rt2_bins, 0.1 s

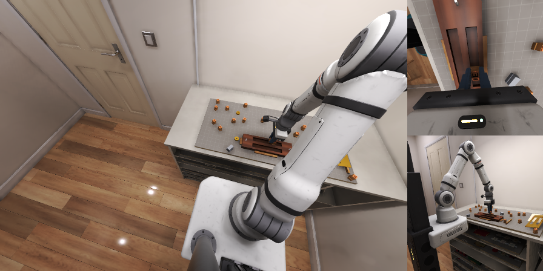R 466 -99 922, 0 0 -100, 100 1 0, 18. Base. Camera -9 168 1574, 52 14 -84, 26 -97 0

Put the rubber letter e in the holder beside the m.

0 128 128 128 128 128 128 255 128 128 128
